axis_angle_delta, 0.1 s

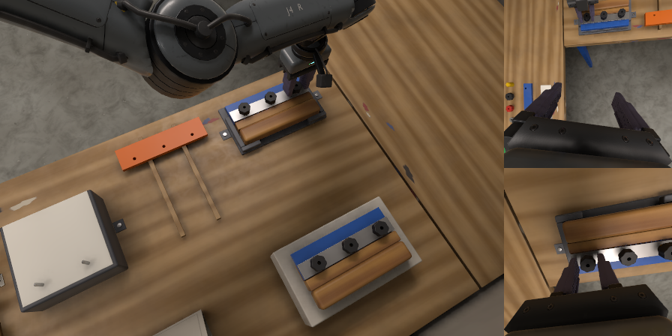R 559 -311 912, 0 0 -100, -100 -2 0, 35. L 529 -16 1107, 13 -40 -91, -96 18 -21, 94. Base. Camera 225 -660 1552, 21 30 -93, 89 -46 5

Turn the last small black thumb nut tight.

right position: 0.0 -0.1 0.0; rotation: 0.00 0.00 1.00 26.0
left position: 0.0 0.0 0.0
base: 0.0 0.0 0.0
